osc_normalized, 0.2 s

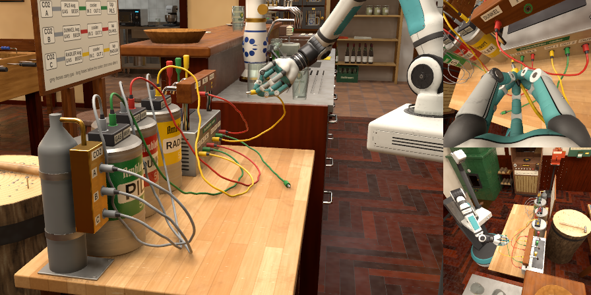R 619 5 265, 55 63 -55, -33 -44 -83, 9, tips 0 -11 145, 12 -4 147, 10 10 145, -9 9 146, -11 -3 146. Base. Camera -279 1492 547, 56 -79 -27, -82 -58 0

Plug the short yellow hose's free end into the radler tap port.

[0.246, -0.136, 0.010, 0.015, -0.012, -0.222, 1.00, 0.000, 0.000, 0.000, 0.000, 0.000, 0.000, 0.000, 0.000, 0.000, 0.000, 0.000, 0.000, 0.000, 0.000, 0.000, 0.000, 0.000, 0.000]
